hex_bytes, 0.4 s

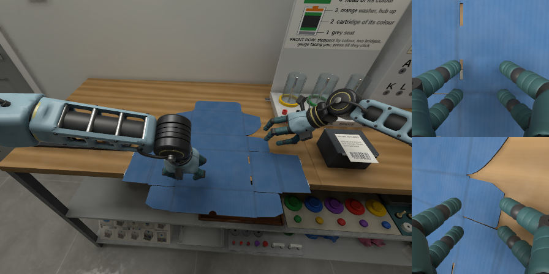R 225 448 467, -54 78 32, 84 53 13, 40, tips 19 -28 131, 19 28 131, -19 28 131, -19 -28 131. L -57 458 333, 2 94 35, 100 1 -6, 40, tips 19 28 131, 19 -29 132, -19 -28 131, -19 28 131. Base. Camera 1350, 0 70 72, 100 0 0

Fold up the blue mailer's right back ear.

7FE7FE7FE800800800A478008008008008008008008008008008008007FB80094C8097EF818A3F800800800800800800800800800800800800800800800
